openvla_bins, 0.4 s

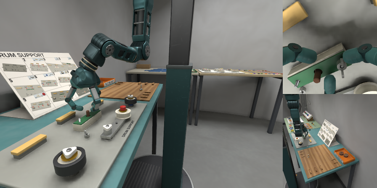R -197 60 509, 1 96 28, 96 -9 26, 42, tips 0 -29 137, 25 15 137, -25 15 137. Base. Camera 234, -1 -96 -28

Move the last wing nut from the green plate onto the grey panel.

137 124 140 128 128 128 71 128 128 128 128 128 128 128 128 128 128 128 128
